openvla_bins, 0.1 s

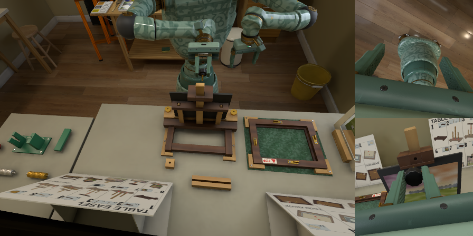R 88 -159 672, -8 90 -42, -99 -4 12, 28. L 310 -262 918, 8 58 81, -99 15 -1, 97. Base. Camera 1584, -8 -58 -81

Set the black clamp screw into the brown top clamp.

127 131 125 129 128 128 1 128 128 128 128 128 128 225 128 128 128
